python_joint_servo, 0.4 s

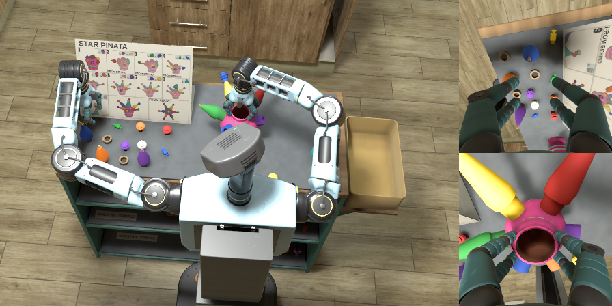R joints 116 9 -109 77 -62 82 -18, 487 4 1031, 1 0 -100, -18 -98 0, 53, tips 18 -34 130, 19 35 131, -19 35 131, -19 -34 130. L joints 117 79 -106 77 -82 102 -11, 436 523 1031, -1 -9 -100, 99 -17 0, 48, tips 19 32 130, 19 -32 131, -19 -32 131, -19 32 131. Torso joints 675. Base. Camera -635 45 2566, 53 -1 -85, 5 -100 4
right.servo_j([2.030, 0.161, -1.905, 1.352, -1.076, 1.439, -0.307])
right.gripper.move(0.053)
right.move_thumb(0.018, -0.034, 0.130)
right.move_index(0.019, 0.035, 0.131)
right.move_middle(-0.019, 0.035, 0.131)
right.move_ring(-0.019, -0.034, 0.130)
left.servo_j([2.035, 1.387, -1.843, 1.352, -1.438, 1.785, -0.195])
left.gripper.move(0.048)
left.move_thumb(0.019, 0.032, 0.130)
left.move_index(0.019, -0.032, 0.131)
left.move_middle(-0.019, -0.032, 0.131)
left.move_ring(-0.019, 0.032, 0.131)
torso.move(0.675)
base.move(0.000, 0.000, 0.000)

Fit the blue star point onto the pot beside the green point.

right.servo_j([2.022, 0.161, -1.910, 1.351, -1.080, 1.433, -0.311])
right.gripper.move(0.039)
right.move_thumb(0.018, -0.022, 0.128)
right.move_index(0.021, 0.013, 0.126)
right.move_middle(-0.017, 0.013, 0.126)
right.move_ring(-0.017, -0.013, 0.126)
left.servo_j([1.983, 1.438, -1.862, 1.343, -1.547, 1.697, -0.283])
left.gripper.move(0.049)
left.move_thumb(0.019, 0.033, 0.130)
left.move_index(0.019, -0.033, 0.131)
left.move_middle(-0.019, -0.033, 0.131)
